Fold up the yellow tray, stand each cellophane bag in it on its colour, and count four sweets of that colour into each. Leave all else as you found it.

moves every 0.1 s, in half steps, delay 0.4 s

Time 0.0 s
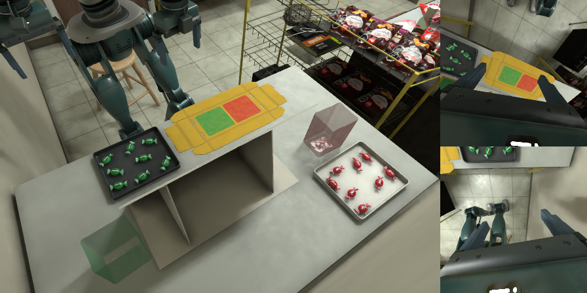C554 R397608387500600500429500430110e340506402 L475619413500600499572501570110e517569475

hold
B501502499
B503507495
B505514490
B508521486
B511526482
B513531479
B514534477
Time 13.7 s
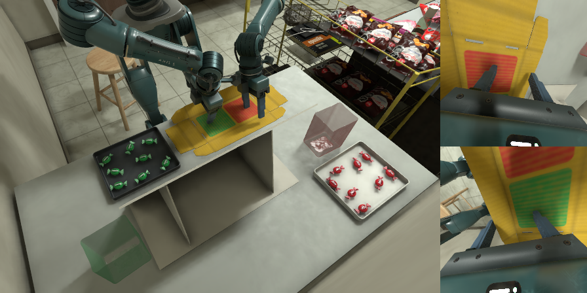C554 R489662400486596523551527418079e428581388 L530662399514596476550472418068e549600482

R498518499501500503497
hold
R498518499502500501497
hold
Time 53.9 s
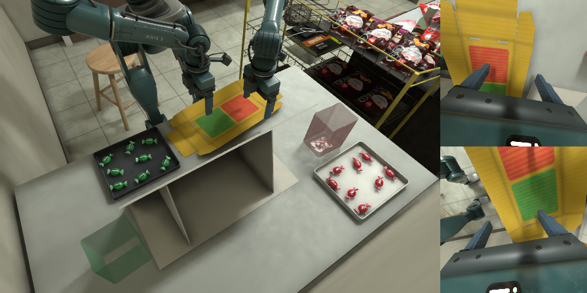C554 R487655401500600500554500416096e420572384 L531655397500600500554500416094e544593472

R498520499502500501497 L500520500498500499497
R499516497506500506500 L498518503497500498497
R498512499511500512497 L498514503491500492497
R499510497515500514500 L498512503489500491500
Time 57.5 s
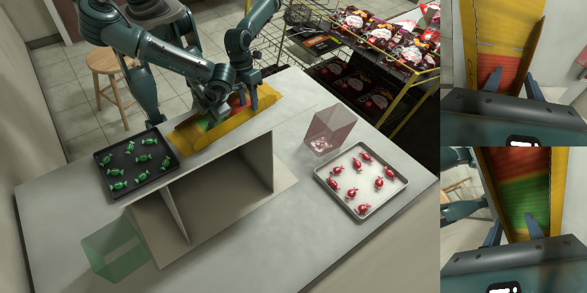C554 R492662394478594528559535427044e436583392 L527662405523593471558463427044e551600485

R503528492484500488494 L495530508519500515494
R504532490481500485500e477492488 L494534510523502517500
R505532492481502485494 L491534511524502518494
R505534492482502487500 L491534511523502517500
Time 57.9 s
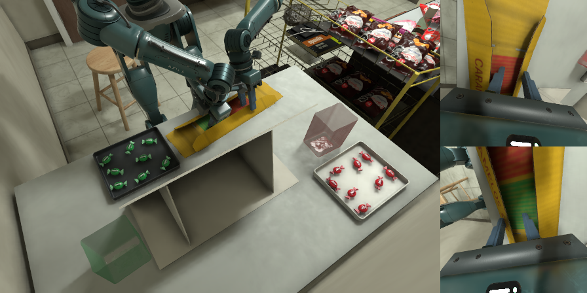C554 R492663393481595523560530426035e434582391 L526663406520595475560468426035e551600485

R508536488484500488494 L489538514521500516494
R508536488488500490495 L489538514518500513496
R508534488498502496500 L488538516508502505500
R506532490507502504500 L489534514499502497500
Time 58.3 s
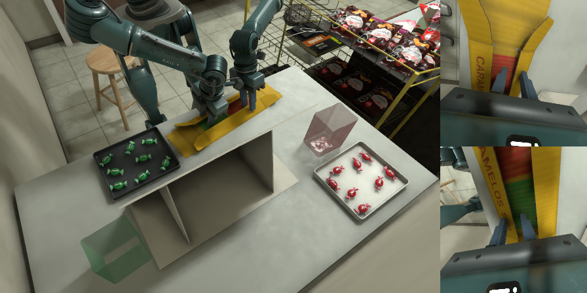C554 R492663393489599513562517423028e430579388 L527663406512598484562480424027e549599482

R505528492511502509500 L490530512494502494500
R505522492511502509510 L492526512493502493510
R503516495512502510500 L494522510491500492500
R496514502512500510510 L502516501491500492509
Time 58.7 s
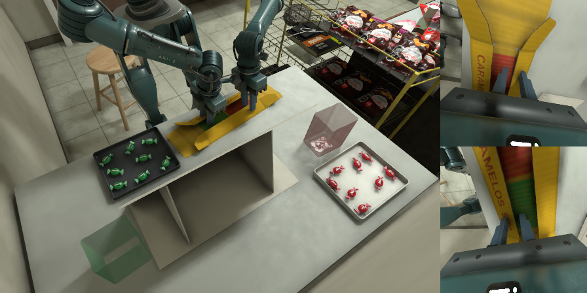C554 R492663393490599512562516423026e430579388 L527663405511598486562482424025e549599482

R494512506507500507500 L504514498496500495500
R495512504502500501511 L503514499503502499510
R492512505497502498500 L505514496507500504500
R493514503493502493510 L504518498512500508510
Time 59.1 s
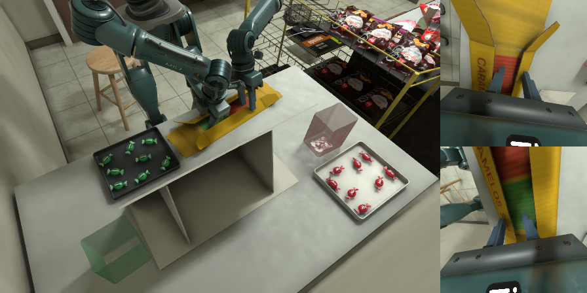C554 R492663393481595523560530426039e435582391 L526663406519595475560469426039e551601485

R492516505489500491500 L506516494515500510500
R495516504486500489500e480486487 L502518497518502513500
R495514504490500494500 L501516498512502510500
R496512502
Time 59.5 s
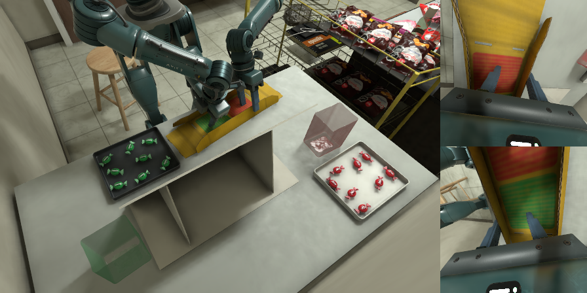C554 R491662395481595523560530426057e432581390 L528662404519595475560469426057e550600484

hold
hold
R492510505489500491493 L506484502508500505500
R488510511477500483500 L510458506518502513493e507470485
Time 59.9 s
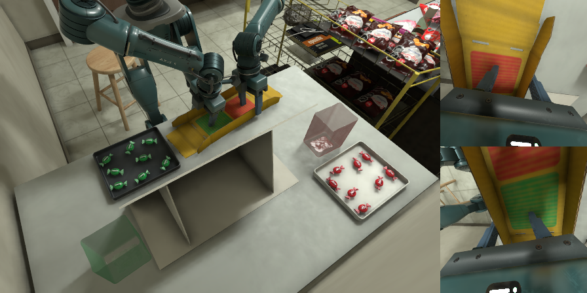C554 R490663395488598515562519424062e429578388 L528663404512598484561480423062e549599481

R485508516477500481493 L512440510523508517500
R487506518482500484493 L511442524523520517500
R488504516486500489500 L510462547518546513500
R491502514491500492493 L511486569512572510500
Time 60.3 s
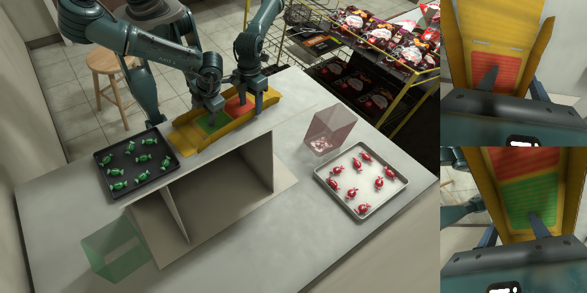C554 R490664396493599509562511423056e425576386 L529661404509599489562486423062e549597480

R496500507 L510500585508590510500
R499502502498500499493 L510502589507598511493
L509502594508602514500
R502502504500502500493 L509502594506602516493
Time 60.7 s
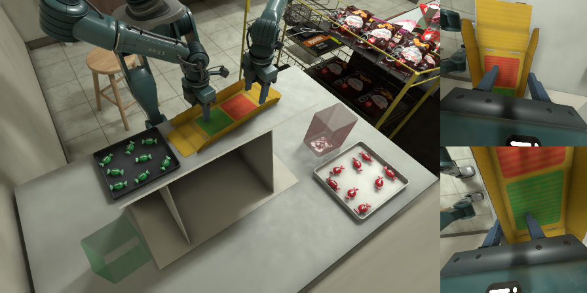C554 R487665399503600496563495422044e421575384 L531651411498600502542503409055e554592483

R512502522502508501500 L509502594504600519500
R527500543500512500493 L510502589503596521493
R533500556500516500500 L508502576503582518500
R530502554500516500493 L507502556500562514493
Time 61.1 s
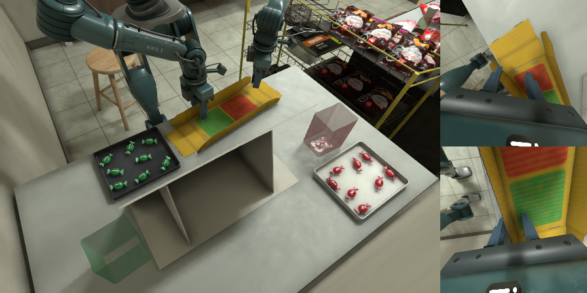C554 R487665400504600494563493422030e421574384 L533651430494599510473508404044e562590497

R516502534 L502500530499534509500
R507502511500504500496 L501500510501512503493
L500500500502502501500
R500502500500500500497 L499502497500500500493
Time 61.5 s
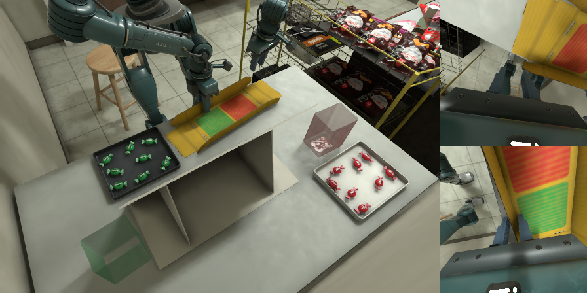C554 R492665408504600494555493417015e428577387 L535651447490598517421502439029e567588509

L501502498500500500500
R500504500500500500497 L500500500500500500496
L500500500
L500500500500500500497
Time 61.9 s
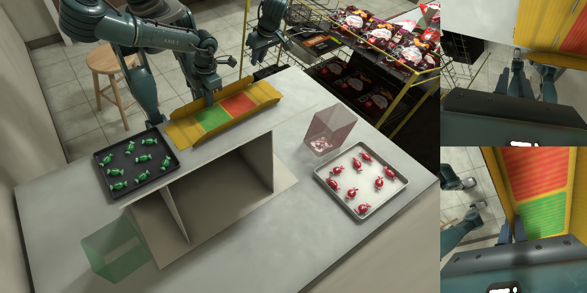C554 R493665411504600494552493415003e429577388 L536651449489598518415500447015e567588510

R500504500500500500504
hold
R498508499
R498514499e503502502 L500506500
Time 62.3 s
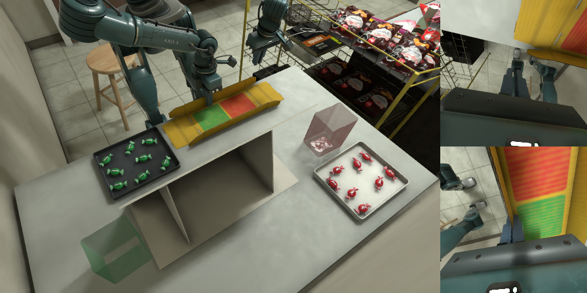C554 R493665411504600494552493415001e429577388 L535651449489598518415500447003e567588510

L500530500
R498516499502498501500 L502554497
L506556490498500499500
L512542481495500497500
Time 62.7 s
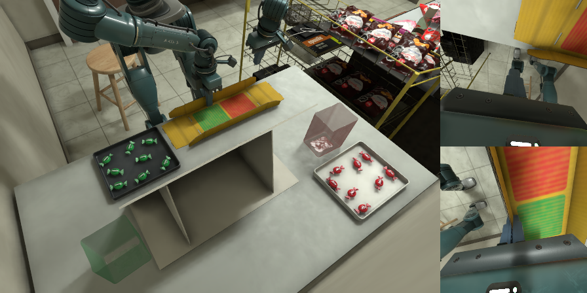C554 R493665411504600493552492415001e430577388 L535652450489598518415500448000e567588510

L523526465492500495500
L532514447486500491500
L530506434485500490500
L518502434485500493500
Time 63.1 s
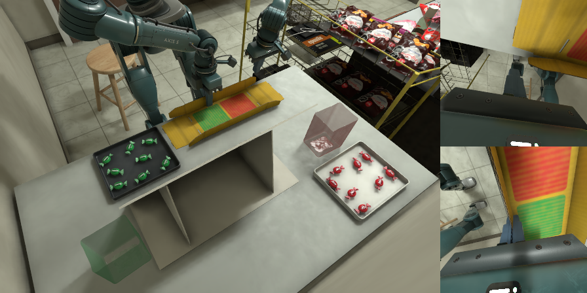C554 R493665411504600494553493415001e430576388 L536662448490598517415500448000e565592508

L499500438487498499500
L481500448486498503500
L464498460488500511500
L455496474490500515500
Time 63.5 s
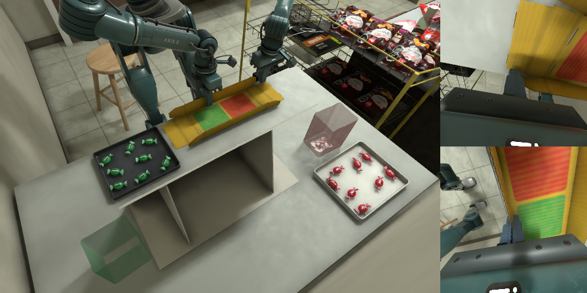C554 R493665411504600494553493415001e430576388 L542663436495600507415500448000e563593503

L452492493495500518500
L454490506498500518500
L468492513501500513500
L484492511
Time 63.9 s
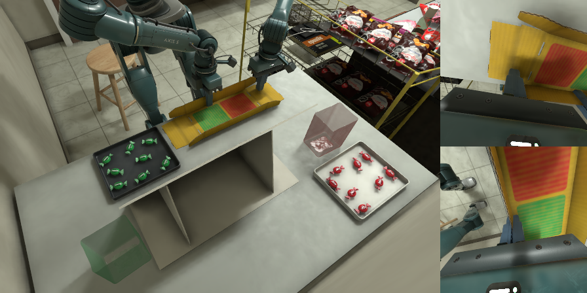C554 R493665411504600494553493415001e430576388 L535663427489599499416490447000e561594499

L501474498502500497500
L516456486501500491500
L539452468497500486500
L564462455493500481500e506466480
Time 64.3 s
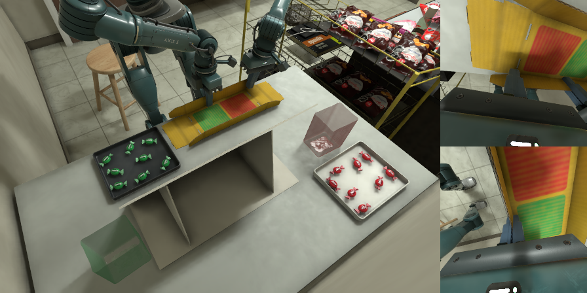C554 R493665411504600494553493415001e430576388 L528661429480598499417482447000e561595501

L589480443486498477500
L605496436483498475500
L605506436483498475500
L594514441486500477500
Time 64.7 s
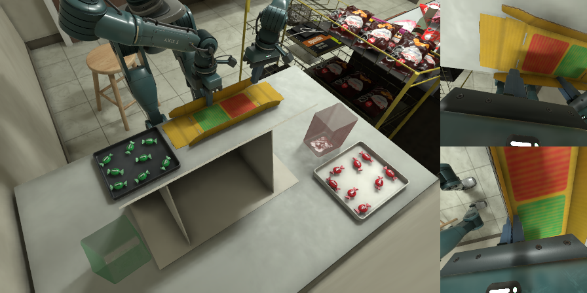C554 R493665411504600494553493415001e430577388 L535652424490599496415489448000e562590497

L569534459489500484500
L539552475494500491500
L513554494
L497542508503500499500
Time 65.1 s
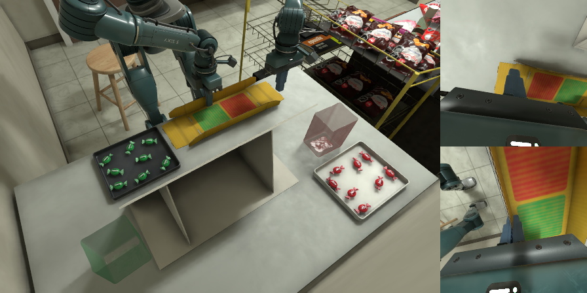C554 R493665411504600494553493415001e430576388 L556652411507599485415498447000e561587493

L482528531507500504500
L467518552512500508500
L455508556515500510500
L449502546515500510500
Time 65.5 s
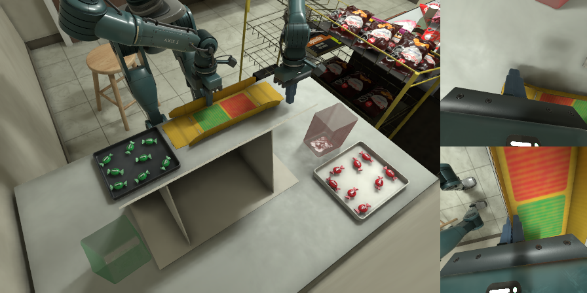C554 R493665411504600494553493415001e430576388 L560661409510598483415500448000e559591491

L444502524509500513500
L445502505502500515500
L450498482495500516500
L459496467490500515500
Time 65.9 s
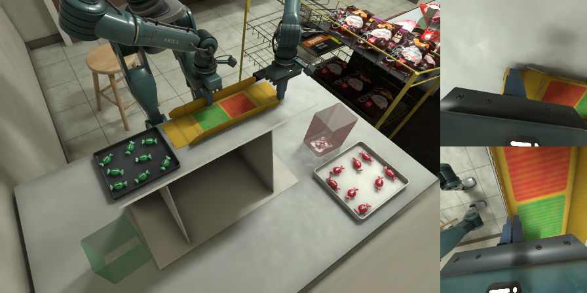C554 R493665411504600494553493415001e430577388 L552663419505600492415500448000e561592496

L475494453487500513500
L489492450486500508500
L500492460489500502500
L503490476
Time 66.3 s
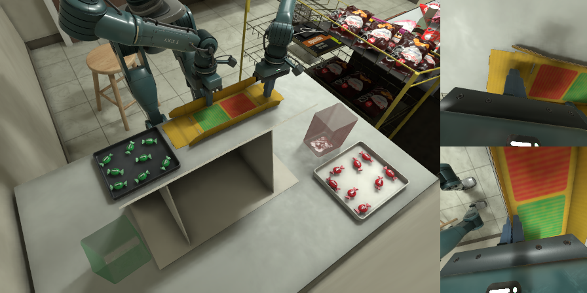C554 R493665411504600494553493415001e430577388 L541663417494599490415490448000e560594495

L502472501501500498500
L497452519508504495540
L507450530510524492540
L524462534509548489540
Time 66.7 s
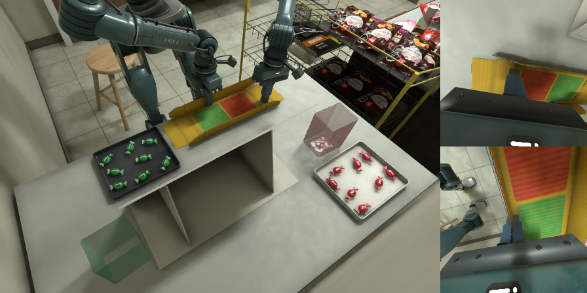C554 R493665411504600494553493415001e430576388 L540661410491598483416483449000e558594492

L546478536509574486540
L562488537509592486540
L571496538509602489536
L572500536509606489500
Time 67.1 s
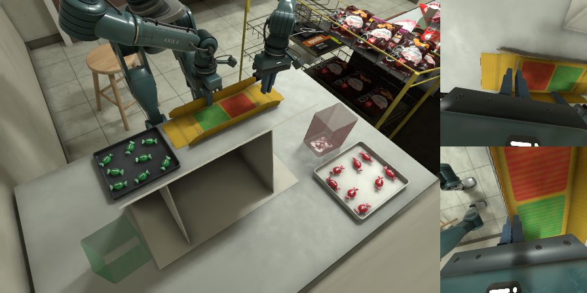C554 R493665411504600494553493415001e430577388 L542651415494599489407490463017e561589494

L571514538508606491500
L569522537504604493500
L559528530502588497500
L544526523501568498500
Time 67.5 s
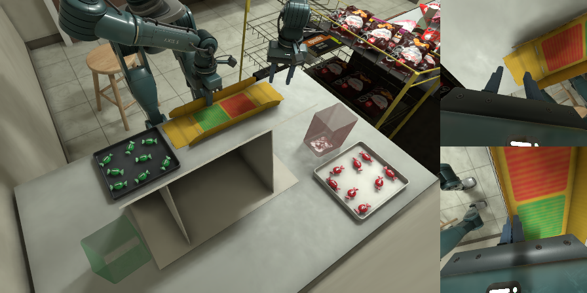C554 R493665411504600494553493415001e430577388 L555650423499600498405499532053e565584498

L524516511501538498500
L510506504501514498500
L501502498
hold
